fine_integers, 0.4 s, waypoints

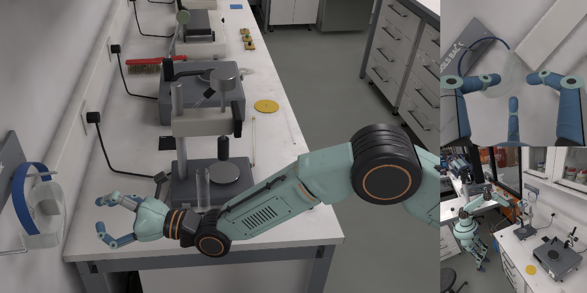R 731 421 1125, 89 46 4, 14 -18 -97, 47, tips 0 -32 135, 27 16 134, -28 16 134. Camera 161 690 1740, 52 -60 -61, -76 -65 -1
73115,42055,112524,-14780,6811,-10326,4737,0,-3154,13451,2734,1574,13416,-2783,1574,13443

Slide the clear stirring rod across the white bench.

72406,37047,117275,-17757,6055,-11555,2922,0,-2429,13245,1743,1012,13263,-1822,1049,13245
